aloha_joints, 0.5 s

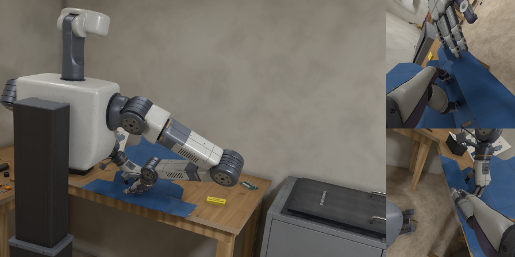R joints 25 65 -79 135 11 -50 46, 296 -158 882, -3 -4 -100, 76 65 -5, 30, tips 56 104 74, 27 144 96, 4 153 102, -14 141 102, -40 124 84. L joints 60 22 -98 91 60 -31 -27, 475 -67 869, 31 -6 -95, 12 99 -3, 50, tips 15 -14 125, 23 -80 125, 6 -79 125, -10 -40 66, -22 -39 60. Torso joints 820. Base. Camera -1101 -704 1630, 94 24 -26, 27 -96 10
[1.054, 0.386, -1.708, 1.587, 1.055, -0.535, -0.475, 0.52, 0.015, -0.014, 0.125, 0.023, -0.080, 0.125, 0.006, -0.079, 0.125, -0.010, -0.040, 0.066, -0.022, -0.039, 0.060, 0.441, 1.127, -1.387, 2.354, 0.195, -0.867, 0.799, 0.31, 0.056, 0.104, 0.074, 0.027, 0.144, 0.096, 0.004, 0.153, 0.102, -0.014, 0.141, 0.102, -0.040, 0.124, 0.084, 0.820, 0.000, 0.000, 0.000]

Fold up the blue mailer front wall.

[1.048, 0.364, -1.721, 1.557, 1.050, -0.548, -0.476, 0.59, 0.015, -0.014, 0.124, 0.028, -0.092, 0.126, 0.006, -0.080, 0.125, -0.010, -0.040, 0.066, -0.021, -0.039, 0.060, 0.541, 1.116, -1.395, 2.311, 0.393, -0.890, 0.680, 0.31, 0.056, 0.104, 0.074, 0.027, 0.144, 0.096, 0.004, 0.154, 0.102, -0.023, 0.149, 0.089, -0.040, 0.123, 0.085, 0.819, 0.000, 0.000, 0.000]
